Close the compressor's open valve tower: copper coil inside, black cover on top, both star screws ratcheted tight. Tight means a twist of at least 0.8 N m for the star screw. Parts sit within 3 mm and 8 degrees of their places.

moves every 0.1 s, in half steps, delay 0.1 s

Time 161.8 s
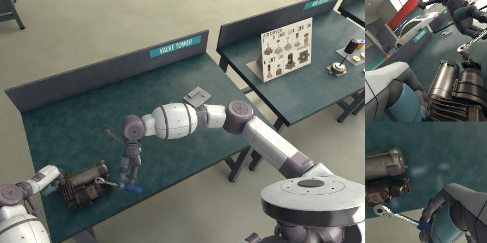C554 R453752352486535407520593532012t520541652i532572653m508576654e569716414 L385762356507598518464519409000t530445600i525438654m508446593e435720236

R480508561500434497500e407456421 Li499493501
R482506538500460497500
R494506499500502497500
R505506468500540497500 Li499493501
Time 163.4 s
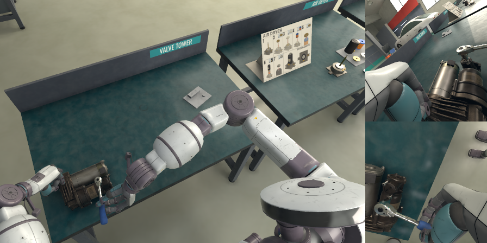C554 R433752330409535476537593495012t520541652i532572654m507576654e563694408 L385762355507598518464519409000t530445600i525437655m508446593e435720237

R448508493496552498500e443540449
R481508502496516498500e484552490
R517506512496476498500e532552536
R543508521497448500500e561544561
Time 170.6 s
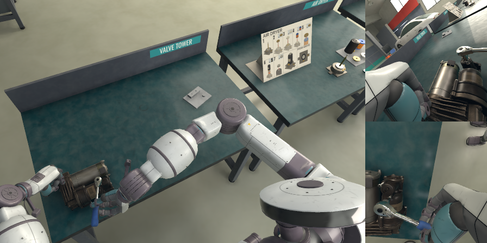C554 R431752329408535484536593492012t520541652i533572653m508576654e556700403 L385762355507598518464520409000t530445600i525437654m508446593e435720236

R549506540496430498500e571538558 L497540503
R544508547497430500500e561536546
R536508550499432498500 L497542503
R531506557499432498500
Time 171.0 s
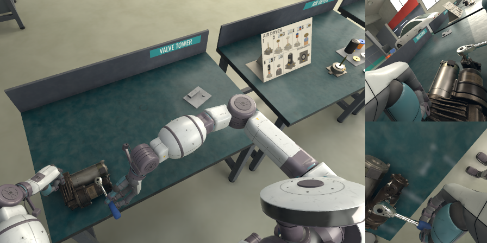C554 R443753335427535441536593510012t520541652i533571653m508577654e570708415 L385762355507598518464519409000t530445600i525437654m508446593e435720236

R526508567497426497500
R520508574497420497500
R509508578499420498500
R498508577499420498500
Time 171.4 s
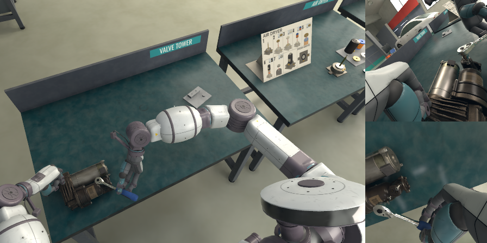C554 R451752347469535412526592528012t520541652i533571653m508577654e572716416 L385762356507598518464519409000t530445600i525437654m508446593e435719236

R488508577499420498500
R481508565499430498500e409458424
R480506548500448497500e425456427
R490504510502490499500e478490482
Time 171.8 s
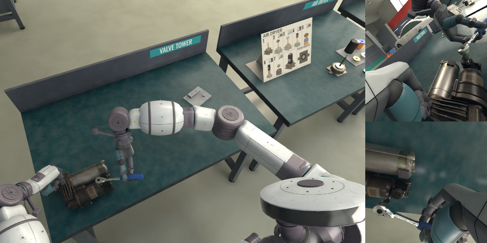C554 R452753361518534408508593536012t520541652i533571653m508577654e557713404 L385762356507598518464519409000t530445600i525437654m508446593e435720236

R501506473502532499500
R506506451502560499500
R502506436499574498500
R493504428497580497500
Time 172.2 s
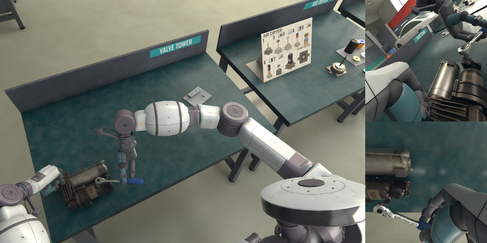C554 R453753354495536407517592534012t520541652i533571653m508577654e562714408 L385762356507598518464519409000t530446600i525438654m508446593e435719236

R482504427497582497500 Li499492501
R470504432497582497500i496481491e526466520
R463506440497576497500e503450503
R458506449497570497500e481440487 Li499493501
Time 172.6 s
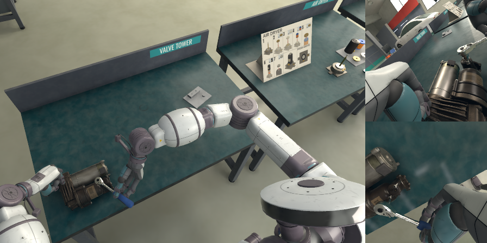C554 R447752340443535425532593519012t520541652i532572653m507576654e573712417 L385762355507598518464520409000t530446600i525437654m508446593e435720236

R453506456497568497500i498482492 Li499493501
R447506461497568497500 Li499493501
R442506467497568497500e437444445 Li499493501
R440506474497566497500e432486442 Li499493501
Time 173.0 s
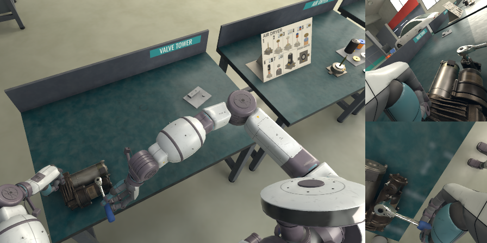C554 R437752331414534462537593500012t520542652i531572653m507576654e567698412 L385762355507598518464519409000t530446600i525437654m508446593e435719236

R439508483497564497500e433528444
R443508490496558498500e433538441 Li499494501
R470506498497528500500e467550473
R511508507499486498500e518550522
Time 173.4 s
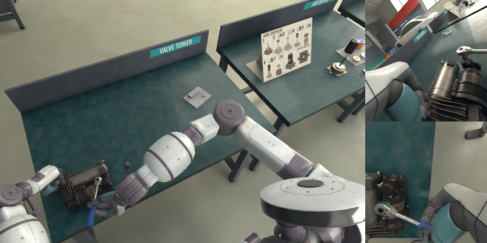C554 R425752329406535500534593485012t520542652i531572653m507576654e553699399 L385762355507598518464520409000t530445600i525437654m508446593e435720236

R540508517497454500500e553542555
R550504526496438498500 Li499494501
R555506535496430498500e576528564
R551508543497428500500e571530555
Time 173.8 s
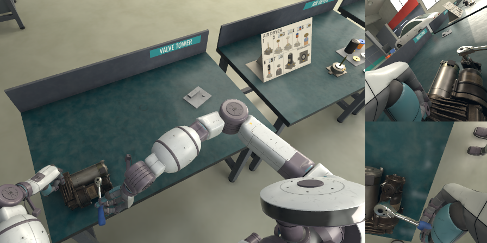C554 R435753330412535469538593497012t520542652i531572653m507576654e561707407 L385762356507598518464520409000t530445600i525437654m508446593e435720236

R546508550497428500500
R537508555497428497500
R532504564497424497500
R526506572497420497500
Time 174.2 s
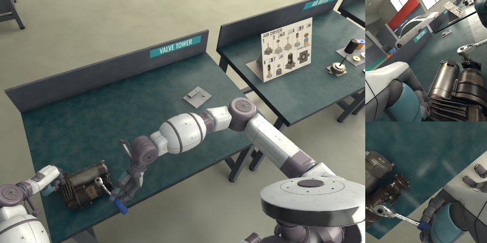C554 R446752338439536429534592517012t519542652i531572653m507576654e572715416 L385762355507598518464520409000t530445600i525437654m508446593e435720236

R515510575497420500500
R504508574499422498500
R494510575499424498500
R486508568499428498500e417458436
